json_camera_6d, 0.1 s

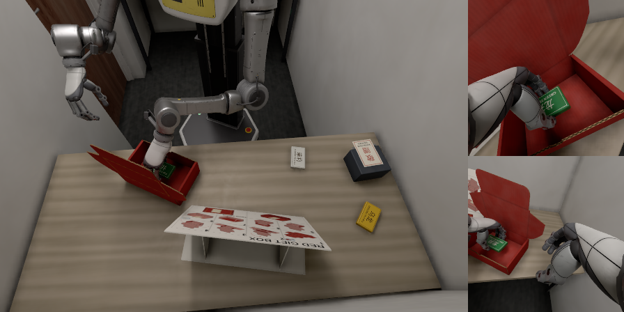R -475 -164 860, 33 55 77, -35 83 -44, 49, tips 13 18 134, 25 84 136, 6 83 135, -11 84 131. L -286 42 924, -5 45 89, 41 -80 43, 53, tips 13 -15 134, 25 -84 135, 7 -85 135, -11 -85 131. Base. Camera 899, -1 -48 -88
{"right": {"position": [-0.475, -0.164, 0.860], "rotation": [0.878, 0.119, -0.465, -0.347, 0.826, -0.444], "gripper": 0.049, "thumb": [0.013, 0.018, 0.134], "index": [0.025, 0.084, 0.136], "middle": [0.006, 0.083, 0.135], "ring": [-0.011, 0.084, 0.131]}, "left": {"position": [-0.286, 0.042, 0.924], "rotation": [-0.912, -0.386, 0.141, 0.407, -0.804, 0.434], "gripper": 0.053, "thumb": [0.013, -0.015, 0.134], "index": [0.025, -0.084, 0.135], "middle": [0.007, -0.085, 0.135], "ring": [-0.011, -0.085, 0.131]}, "base": [0.000, 0.000, 0.000]}

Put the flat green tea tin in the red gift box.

{"right": {"position": [-0.474, -0.164, 0.860], "rotation": [0.878, 0.119, -0.465, -0.347, 0.826, -0.444], "gripper": 0.049, "thumb": [0.013, 0.018, 0.134], "index": [0.024, 0.084, 0.136], "middle": [0.006, 0.083, 0.135], "ring": [-0.011, 0.084, 0.131]}, "left": {"position": [-0.287, 0.060, 0.959], "rotation": [-0.913, -0.386, 0.134, 0.404, -0.802, 0.440], "gripper": 0.038, "thumb": [0.013, -0.033, 0.131], "index": [0.024, -0.075, 0.134], "middle": [0.007, -0.078, 0.134], "ring": [-0.011, -0.083, 0.131]}, "base": [0.000, 0.000, -0.001]}
